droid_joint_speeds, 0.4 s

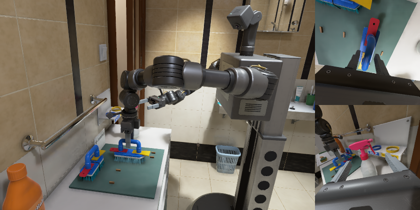R joints 41 46 -74 121 18 -25 -131, 559 -98 169, 76 65 -6, 65 -76 0, 100. L joints 101 25 -114 86 -71 11 146, 581 230 98, 0 -1 -100, -9 -100 1, 41. Torso joints 712. Base. Camera 415 1064 568, 5 -95 -32, -100 -7 3

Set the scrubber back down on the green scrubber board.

[0.00, 0.00, 0.00, 0.01, 0.00, -0.01, 0.00, 0.09, 0.24, 0.03, -0.05, 0.16, -0.04, 0.16, 0.10, 0.62, -0.003, 0.000, 0.000, 0.000]
